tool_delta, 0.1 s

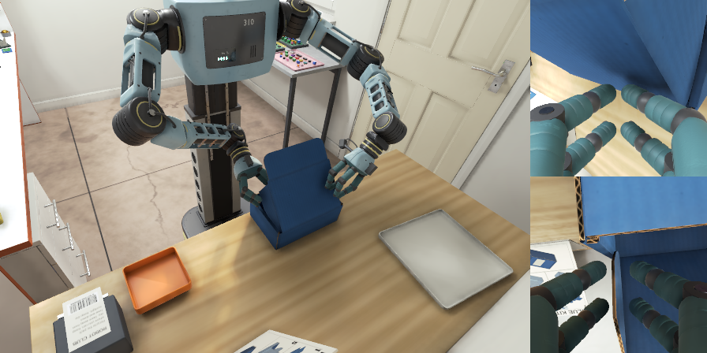R 27 617 607, 47 41 -78, 87 -9 48, 18, tips 19 -17 131, 19 17 131, -19 17 131, -19 -17 131. L 233 580 617, -56 77 -31, 65 64 40, 3, tips 19 10 131, 19 -10 131, -19 -10 131, -19 10 131. Base. Camera 1513, 4 66 75, 100 -5 0

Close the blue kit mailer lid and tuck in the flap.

R501500482500500501499t500500500i500500500m500500500r500499500 L500500500500500500501t500500500i500500500m500500500r500500500 B500500500
